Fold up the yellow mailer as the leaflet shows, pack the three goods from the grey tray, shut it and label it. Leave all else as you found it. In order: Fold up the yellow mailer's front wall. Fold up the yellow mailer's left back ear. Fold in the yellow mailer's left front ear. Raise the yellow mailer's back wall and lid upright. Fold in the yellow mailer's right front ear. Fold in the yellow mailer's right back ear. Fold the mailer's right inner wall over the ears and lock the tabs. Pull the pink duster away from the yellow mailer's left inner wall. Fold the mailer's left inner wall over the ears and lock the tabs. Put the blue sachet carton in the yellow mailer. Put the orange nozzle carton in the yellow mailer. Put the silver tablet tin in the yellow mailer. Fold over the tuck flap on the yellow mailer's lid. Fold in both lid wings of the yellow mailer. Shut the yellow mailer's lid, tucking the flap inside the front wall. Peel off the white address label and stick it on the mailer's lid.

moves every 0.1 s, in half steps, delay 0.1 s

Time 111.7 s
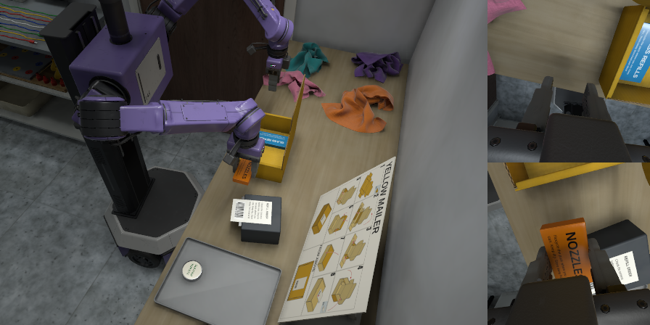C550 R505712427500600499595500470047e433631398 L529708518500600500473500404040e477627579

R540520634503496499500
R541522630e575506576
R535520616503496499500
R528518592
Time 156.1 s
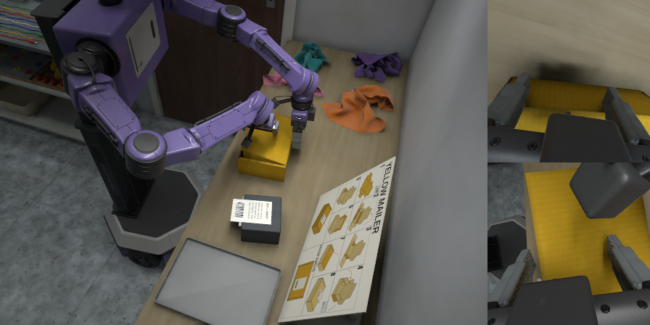C550 R514714470508587549597504477093e445659391 L549726471505599488476490404094e490658538

R423476520499500496500
R418492521498500493500e459494469 L498500499
R438518517500500494500e469508480
R464538510e481520492
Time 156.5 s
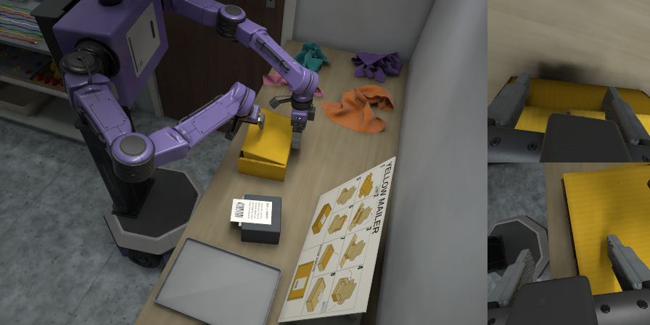C550 R502711473511587548597500477093e440656386 L549726471505599488476490404094e490658538

R486548504
R493546502
R497536501
R498528499
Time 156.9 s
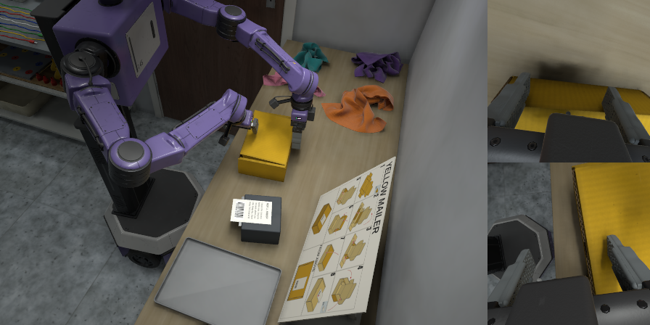C550 R499719474512586549597500477094e437660385 L549726471505599488476490404094e490658538

R500518500
R500514500
hold
R500502500
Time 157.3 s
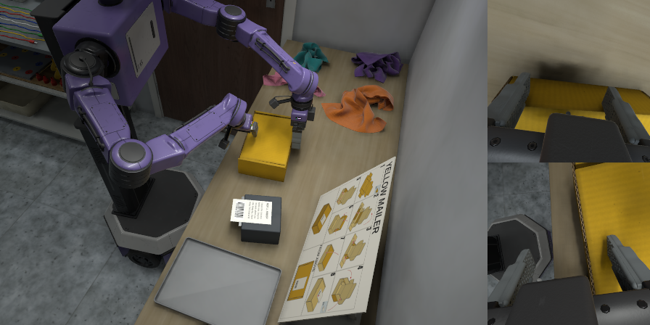C550 R499721474512586549597499477093e437661386 L549726471505599488476490404094e490658538

R500492500
R498476499
R490446491e489480488
R481418481e475468478
R464398462e452458464
